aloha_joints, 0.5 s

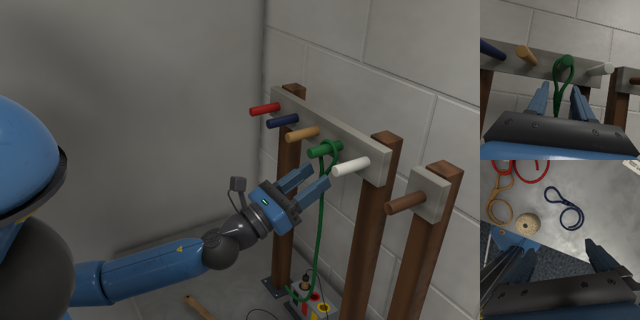R joints 40 -2 118 2 -113 120, 340 -426 981, 4 0 -100, 35 -94 2, 94. L joints -40 18 92 -110 -23 -80, 625 -133 1295, 87 -25 43, -27 -96 0, 42. Torso joints 801. Base. Camera 42 -535 1728, 60 62 -50, 72 -69 1
[-0.696, 0.309, 1.599, -1.912, -0.400, -1.391, 0.45, 0.698, -0.036, 2.051, 0.027, -1.980, 2.099, 1.00, 0.801, 0.000, 0.000, 0.000]

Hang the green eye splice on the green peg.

[-0.764, 0.145, 1.799, -1.816, -0.451, -1.521, 0.45, 0.698, -0.036, 2.050, 0.027, -1.980, 2.099, 1.00, 0.800, 0.000, 0.000, 0.000]
